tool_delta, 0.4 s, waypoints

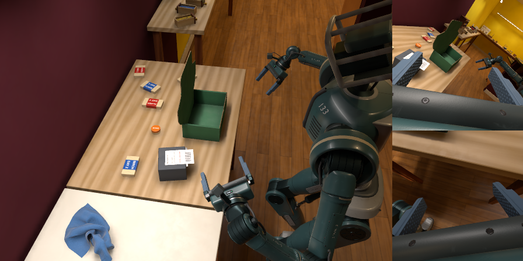R 308 1072 1415, -61 77 -19, -30 0 96, 110. L 60 809 669, -19 7 98, 92 -34 20, 110. Base. Camera 1147, -2 70 72, 100 2 0

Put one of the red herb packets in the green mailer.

R500500500 L500500500 B540433562
